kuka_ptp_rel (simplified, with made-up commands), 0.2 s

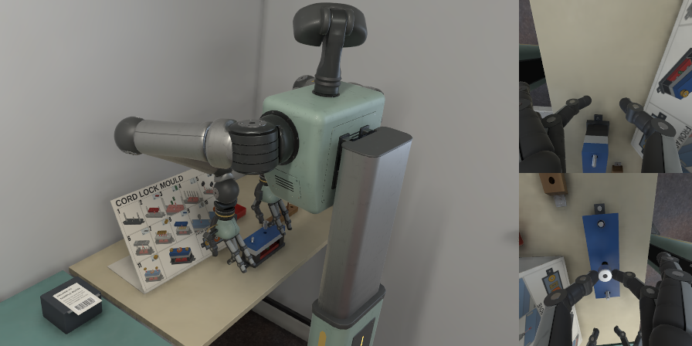R joints 83 30 -114 130 -72 -20 2, 304 -125 130, -5 0 -100, -99 -10 5, 16, tips 0 -18 144, 23 81 144, 0 15 146, -23 86 142. L joints 83 18 -122 125 -65 -25 18, 295 88 93, 0 0 -100, 100 9 0, 42, tips 0 30 145, 23 -102 129, 0 -29 147, -23 -100 131. Torso joints 866. Base. Camera -600 1012 1018, 58 -69 -44, -74 -67 8

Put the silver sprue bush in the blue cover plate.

R: PTP_REL {A1 -0.88, A2 -0.72, A3 -0.30, A4 -0.86, A5 0.34, A6 -0.76, A7 -0.15}
R: GRIP(1.4)
L: PTP_REL {A1 -0.01, A2 0.14, A3 -0.04, A4 0.04, A5 0.08, A6 -0.06, A7 -0.13}
L: GRIP(41.7)
